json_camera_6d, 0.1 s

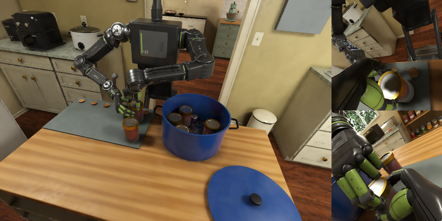R -161 -7 858, 92 39 5, -21 59 -78, 61, tips 15 9 125, 24 85 126, 6 85 125, -10 43 56, -22 42 51. L -154 -32 836, -5 80 60, 39 57 -72, 64, tips 15 -7 124, 24 -86 125, 6 -85 125, -10 -43 56, -22 -42 51. Base. Camera 596, 5 -80 -60
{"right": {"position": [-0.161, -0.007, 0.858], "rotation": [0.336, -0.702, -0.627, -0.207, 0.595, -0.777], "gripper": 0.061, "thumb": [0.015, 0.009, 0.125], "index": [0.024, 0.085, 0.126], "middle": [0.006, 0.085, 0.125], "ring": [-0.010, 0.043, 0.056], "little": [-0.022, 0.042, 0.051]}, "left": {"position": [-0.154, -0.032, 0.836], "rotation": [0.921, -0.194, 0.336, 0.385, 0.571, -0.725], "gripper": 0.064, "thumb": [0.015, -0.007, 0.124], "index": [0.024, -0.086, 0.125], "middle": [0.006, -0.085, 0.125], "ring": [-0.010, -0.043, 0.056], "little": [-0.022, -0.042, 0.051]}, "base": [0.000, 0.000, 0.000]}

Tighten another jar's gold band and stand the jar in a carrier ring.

{"right": {"position": [-0.162, -0.006, 0.857], "rotation": [0.343, -0.735, -0.585, -0.055, 0.606, -0.794], "gripper": 0.046, "thumb": [0.016, 0.042, 0.119], "index": [0.023, 0.070, 0.124], "middle": [0.006, 0.068, 0.123], "ring": [-0.011, 0.042, 0.055], "little": [-0.021, 0.041, 0.051]}, "left": {"position": [-0.154, -0.030, 0.838], "rotation": [0.999, 0.054, 0.000, -0.033, 0.599, -0.800], "gripper": 0.048, "thumb": [0.016, -0.042, 0.118], "index": [0.022, -0.068, 0.124], "middle": [0.006, -0.070, 0.123], "ring": [-0.010, -0.043, 0.056], "little": [-0.021, -0.041, 0.052]}, "base": [0.000, 0.000, 0.000]}
